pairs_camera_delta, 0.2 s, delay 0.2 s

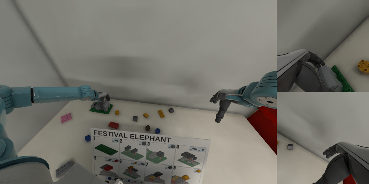R 344 78 412, 0 76 65, 40 -60 70, 96, tips 15 -12 123, 21 106 124, 4 106 125. L -250 89 702, 1 76 65, -20 64 -74, 75, tips 15 -2 125, 23 -91 125, 6 -92 125. Base. Camera 586, 0 -76 -65

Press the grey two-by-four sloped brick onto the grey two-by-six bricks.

R: position x=+0 y=+0 z=+0 | L: position x=+0 y=-16 z=-14 rotation rx=+0.0 ry=-0.3 rz=+0.4 grip=-1 thumb thumb_x=+0 thumb_y=-1 thumb_z=+0 index index_x=+0 index_y=+0 index_z=+0 middle middle_x=+0 middle_y=+1 middle_z=+0 | base forward=+0 left=+0 turn_left=+0.0
